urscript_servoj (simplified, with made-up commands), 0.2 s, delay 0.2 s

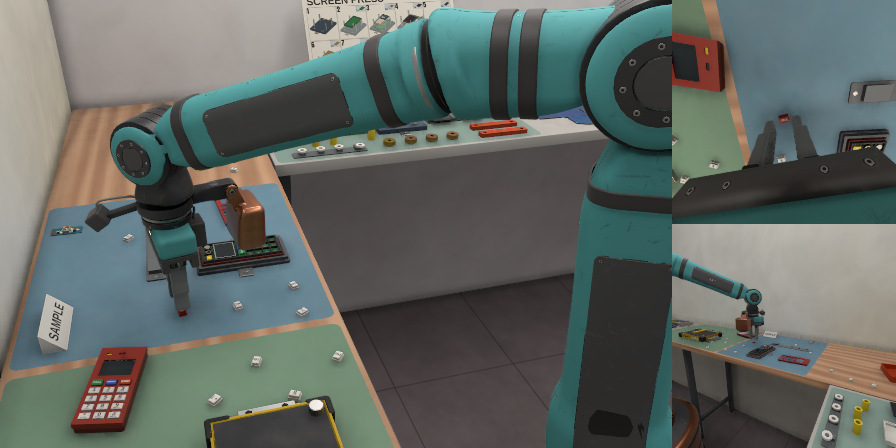R joints 12 -1 112 0 69 132, 614 -119 854, 0 0 -100, 58 -81 0, 24. Camera 268 543 1372, 16 -86 -49, -98 -18 0
servoj([0.2101, -0.0164, 1.9565, -0.0031, 1.2008, 2.3085])
rq_move(200)

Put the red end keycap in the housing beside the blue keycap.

servoj([0.2116, -0.0094, 1.9752, -0.0032, 1.1751, 2.3072])
